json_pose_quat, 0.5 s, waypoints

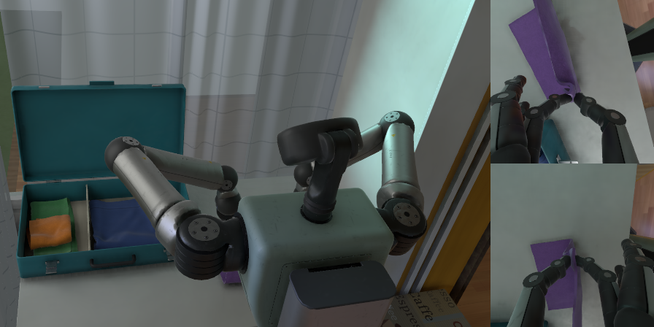R 383 -185 128, -1 -14 -99, -100 -1 1, 0, tips 0 -9 146, 23 81 144, 0 7 147, -23 77 145. L 384 33 134, 0 -22 -97, -91 41 -10, 0, tips 0 11 143, 23 -77 145, 0 -7 144, -23 -78 145. Base. Camera -670 447 1320, 76 -28 -59, -26 -96 13
{"right": {"position": [0.383, -0.185, 0.128], "rotation": [0.050, 0.709, -0.702, 0.045], "gripper": 0.000, "thumb": [0.000, -0.009, 0.146], "index": [0.023, 0.081, 0.144], "middle": [0.000, 0.007, 0.147], "ring": [-0.023, 0.077, 0.145]}, "left": {"position": [0.384, 0.033, 0.134], "rotation": [0.060, 0.533, -0.838, 0.095], "gripper": 0.000, "thumb": [0.000, 0.011, 0.143], "index": [0.023, -0.077, 0.145], "middle": [0.000, -0.007, 0.144], "ring": [-0.023, -0.078, 0.145]}, "base": [0.000, 0.000, 0.000]}

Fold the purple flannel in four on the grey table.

{"right": {"position": [0.398, -0.183, 0.120], "rotation": [0.069, 0.708, -0.703, 0.017], "thumb": [0.000, 0.020, 0.127], "middle": [0.000, -0.034, 0.117], "ring": [-0.023, 0.078, 0.145]}, "left": {"position": [0.395, 0.034, 0.124], "rotation": [0.073, 0.541, -0.833, 0.084], "thumb": [0.000, -0.012, 0.130], "index": [0.023, -0.077, 0.146], "middle": [0.000, 0.025, 0.122]}}
